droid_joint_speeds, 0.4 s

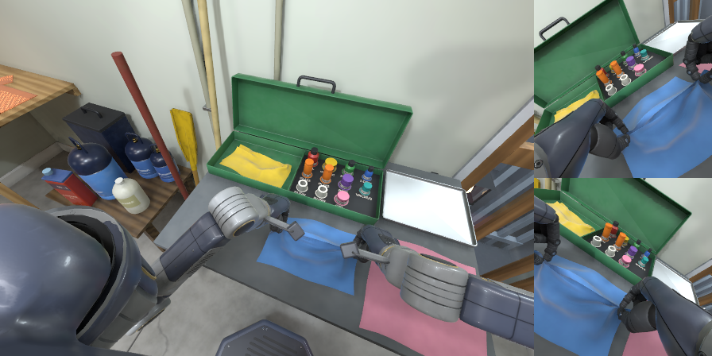R joints 49 80 -112 131 31 -70 94, 370 -92 60, -3 16 -99, 100 9 -1, 0, tips 16 49 121, 15 64 124, 6 45 63, -10 43 56, -22 42 51. L joints 71 19 -97 131 10 -91 34, 372 97 58, -2 -16 -99, -100 9 1, 0, tips 14 -40 123, 16 -55 124, 6 -45 62, -11 -43 56, -22 -42 51. Torso joints 610. Base. Head 22 50. Camera 104 28 587, 59 24 -77, 38 -93 0

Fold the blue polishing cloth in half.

[-0.03, 0.18, 0.30, 0.11, 0.31, -0.13, -0.04, 1.00, 0.000, 0.000, 0.000, 0.000, 0.000, 0.000, 0.000, 0.000, 0.000, 0.000, 0.000, 0.000, 0.000, 0.000, 0.000, -0.75, 0.19, 0.78, 0.10, 0.18, -0.35, 0.13, 1.00, 0.000, 0.000, 0.000, 0.000, 0.000, 0.000, 0.000, 0.000, 0.000, 0.000, 0.000, 0.000, 0.000, 0.000, 0.000, 0.003, 0.000, 0.000, 0.000, 0.00, 0.00]
